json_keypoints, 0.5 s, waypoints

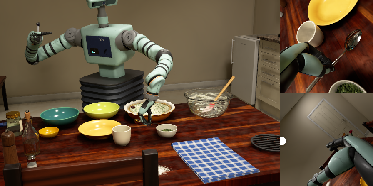R 470 -73 1222, -4 98 17, 100 4 1, 81, tips 13 -10 103, 18 89 104, 3 90 105. L 469 578 838, -34 16 -93, -80 48 37, 0, tips 15 -36 104, 18 -45 106, 3 -44 105. Camera 1725 1348 1405, -81 -52 -28, -54 84 -3
{"right": {"points": [474.1, -190.7, 1201.4, 419.3, -74.4, 1221.6, 519.9, -70.7, 1222.3], "thumb": [12.6, -10.3, 103.3], "index": [17.8, 89.0, 104.3], "middle": [3.4, 89.6, 105.3]}, "left": {"points": [509.6, 558.3, 949.6, 461.2, 582.3, 842.0, 477.1, 572.8, 834.6], "thumb": [15.1, -35.6, 104.2], "index": [18.4, -44.6, 106.1], "middle": [3.3, -43.6, 104.7]}}

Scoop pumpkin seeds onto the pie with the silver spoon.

{"right": {"points": [473.4, -190.8, 1201.8, 419.0, -74.3, 1222.2, 519.5, -70.9, 1222.8]}, "left": {"points": [505.8, 541.5, 970.1, 461.0, 583.3, 866.4, 476.5, 573.3, 857.7], "thumb": [18.1, -66.6, 86.2], "index": [14.8, -20.1, 92.8], "middle": [4.1, -35.1, 99.8]}}
